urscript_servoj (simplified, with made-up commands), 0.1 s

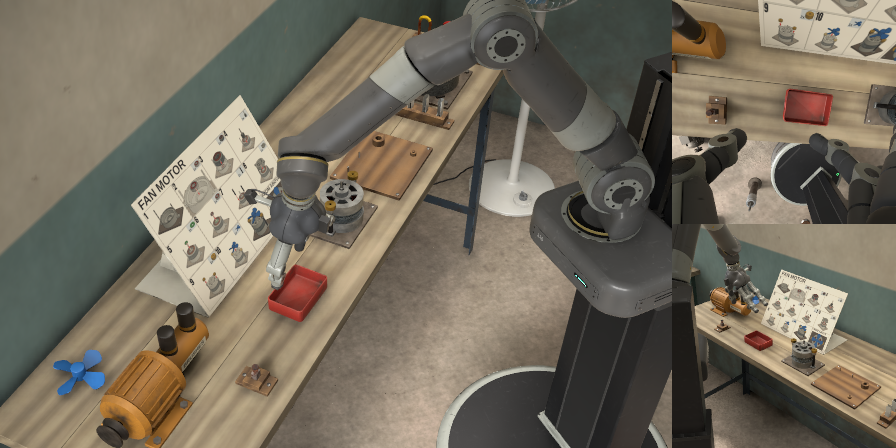R joints 21 33 -1 101 -24 47 113, 590 -249 203, 5 -17 -98, -75 -66 7, 78, tips 0 -59 176, 30 125 157, 0 42 178, -30 122 160. Torso joints 829. Base. Camera 1038 910 1442, -31 -66 -68, -90 43 -1
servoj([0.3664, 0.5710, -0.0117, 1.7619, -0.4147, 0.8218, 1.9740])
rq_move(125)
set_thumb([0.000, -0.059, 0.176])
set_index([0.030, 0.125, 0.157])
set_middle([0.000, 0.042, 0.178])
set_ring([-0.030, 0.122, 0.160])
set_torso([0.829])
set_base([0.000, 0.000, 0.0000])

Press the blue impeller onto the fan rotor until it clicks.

servoj([0.2261, 0.5959, -0.0764, 1.6970, -0.4349, 0.8877, 2.1854])
rq_move(157)
set_thumb([0.000, -0.049, 0.176])
set_middle([0.000, 0.031, 0.178])
set_ring([-0.030, 0.125, 0.157])
set_base([0.000, 0.000, 0.0002])
